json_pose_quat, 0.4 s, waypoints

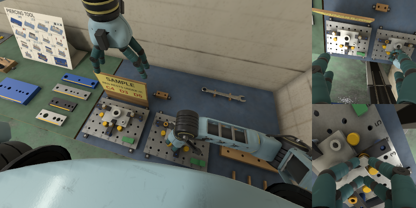R 259 -58 81, 0 0 -100, -78 63 0, 12, tips 19 -14 131, 19 14 131, -19 5 128, -19 -7 128. L 363 144 396, 0 0 -100, 0 -100 0, 112, tips 19 66 131, 19 -66 131, -19 -66 131, -19 66 131. Base. Camera 119 11 653, 48 7 -87, 15 -99 0
{"right": {"position": [0.259, -0.058, 0.081], "rotation": [0.002, -0.431, 0.902, 0.001], "gripper": 0.012, "thumb": [0.019, -0.014, 0.131], "index": [0.019, 0.014, 0.131], "middle": [-0.019, 0.005, 0.128], "ring": [-0.019, -0.007, 0.128]}, "left": {"position": [0.363, 0.144, 0.396], "rotation": [0.001, 1.000, 0.001, -0.001], "gripper": 0.112, "thumb": [0.019, 0.066, 0.131], "index": [0.019, -0.066, 0.131], "middle": [-0.019, -0.066, 0.131], "ring": [-0.019, 0.066, 0.131]}, "base": [0.000, 0.000, 0.000]}

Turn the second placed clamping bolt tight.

{"right": {"position": [0.258, -0.059, 0.081], "rotation": [0.002, -0.434, 0.901, 0.001], "gripper": 0.026, "thumb": [0.019, -0.022, 0.131], "index": [0.019, 0.021, 0.132], "middle": [-0.019, 0.017, 0.130], "ring": [-0.019, -0.017, 0.130]}, "left": {"position": [0.362, 0.143, 0.396], "rotation": [0.000, 1.000, 0.000, -0.001]}}
